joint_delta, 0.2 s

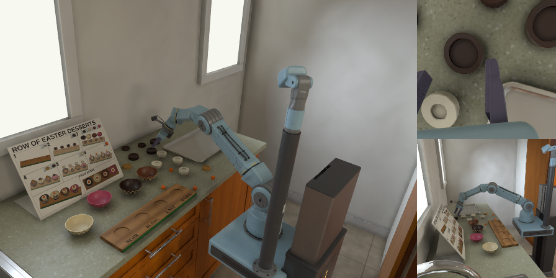R joints 5 57 -16 58 35 57 94, 811 -77 62, 49 29 -82, 52 -85 0, 65. Torso joints 511. Base. Camera -422 1034 884, 56 -71 -43, -76 -64 7

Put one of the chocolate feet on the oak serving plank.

R499503499496500501502500 B500500500
